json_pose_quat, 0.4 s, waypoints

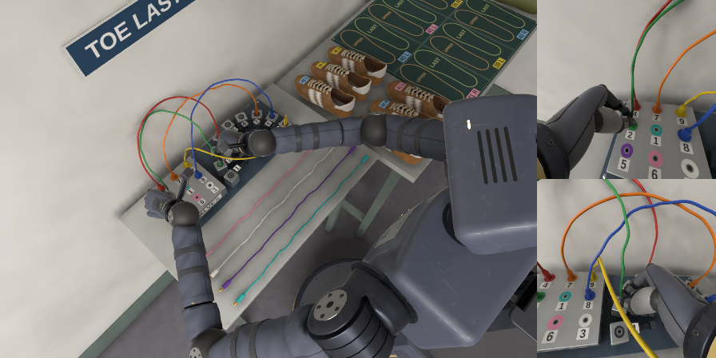R 647 78 98, 17 44 -88, 95 -31 3, 0, tips 16 39 125, 18 54 126, 7 44 69, -10 41 61, -21 40 55. L 652 272 100, 35 -33 -88, -80 -59 -10, 0, tips 17 -40 126, 18 -55 127, 7 -44 68, -10 -42 60, -21 -40 54. Base. Camera 110 329 1056, 35 -29 -89, -69 -73 -3
{"right": {"position": [0.647, 0.078, 0.098], "rotation": [0.131, -0.782, -0.573, -0.206], "gripper": 0.000, "thumb": [0.016, 0.039, 0.125], "index": [0.018, 0.054, 0.126], "middle": [0.007, 0.044, 0.069], "ring": [-0.010, 0.041, 0.061], "little": [-0.021, 0.040, 0.055]}, "left": {"position": [0.652, 0.272, 0.100], "rotation": [0.069, 0.858, -0.449, 0.238], "gripper": 0.000, "thumb": [0.017, -0.040, 0.126], "index": [0.018, -0.055, 0.127], "middle": [0.007, -0.044, 0.068], "ring": [-0.010, -0.042, 0.060], "little": [-0.021, -0.040, 0.054]}, "base": [0.000, 0.000, 0.000]}

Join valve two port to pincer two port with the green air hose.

{"right": {"position": [0.648, 0.077, 0.090], "rotation": [0.135, -0.782, -0.572, -0.205], "thumb": [0.016, 0.057, 0.118], "index": [0.019, 0.034, 0.118], "middle": [0.007, 0.044, 0.066], "ring": [-0.010, 0.042, 0.059], "little": [-0.021, 0.041, 0.054]}, "left": {"position": [0.651, 0.272, 0.091], "rotation": [0.073, 0.858, -0.450, 0.236], "thumb": [0.017, -0.063, 0.117], "index": [0.020, -0.032, 0.118], "middle": [0.007, -0.044, 0.065], "ring": [-0.010, -0.043, 0.057], "little": [-0.021, -0.041, 0.053]}, "base": [0.000, 0.000, -0.001]}
